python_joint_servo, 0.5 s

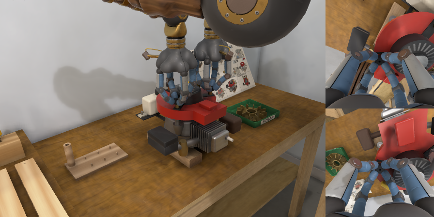R joints 38 90 -100 117 85 -81 42, 582 -94 983, 0 0 -100, 80 60 0, 19, tips 0 -19 177, 20 -1 177, 0 20 178, -19 0 178. L joints 33 101 -109 119 91 -68 -104, 556 69 981, 0 -1 -100, 99 -14 0, 19, tips 0 19 177, 20 0 177, 0 -19 177, -19 0 177. Torso joints 368. Base. Camera -173 508 1373, 79 -41 -45, -48 -88 -4
right.servo_j([0.664, 1.572, -1.752, 2.037, 1.481, -1.410, 0.736])
right.gripper.move(0.019)
right.move_thumb(0.000, -0.019, 0.177)
right.move_index(0.020, -0.001, 0.177)
right.move_middle(0.000, 0.020, 0.178)
right.move_ring(-0.019, 0.000, 0.178)
left.servo_j([0.575, 1.769, -1.901, 2.085, 1.585, -1.182, -1.807])
left.gripper.move(0.019)
left.move_thumb(0.000, 0.019, 0.177)
left.move_index(0.020, 0.000, 0.177)
left.move_middle(0.000, -0.019, 0.177)
left.move_ring(-0.019, 0.000, 0.177)
torso.move(0.368)
base.move(0.000, 0.000, 0.000)

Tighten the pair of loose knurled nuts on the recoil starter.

right.servo_j([0.667, 1.548, -1.733, 2.034, 1.474, -1.440, 1.289])
right.gripper.move(0.005)
right.move_thumb(0.000, 0.004, 0.162)
right.move_index(-0.013, 0.002, 0.154)
right.move_middle(-0.002, -0.014, 0.154)
right.move_ring(0.014, -0.002, 0.154)
left.servo_j([0.577, 1.763, -1.894, 2.087, 1.579, -1.192, -2.363])
left.gripper.move(0.004)
left.move_thumb(0.000, -0.003, 0.162)
left.move_index(-0.013, 0.002, 0.154)
left.move_middle(0.001, 0.012, 0.154)
left.move_ring(0.014, -0.001, 0.154)
